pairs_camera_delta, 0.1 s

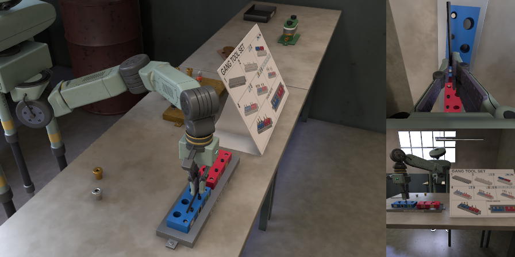R 15 147 975, 1 83 56, -93 -20 30, 4. Base. Camera 767, -1 -83 -56

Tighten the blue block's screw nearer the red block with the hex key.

position x=+2 y=-1 z=+1 rotation rx=-0.3 ry=-24.8 rz=-16.9 grip=-4 | base forward=+0 left=+0 turn_left=+0.0
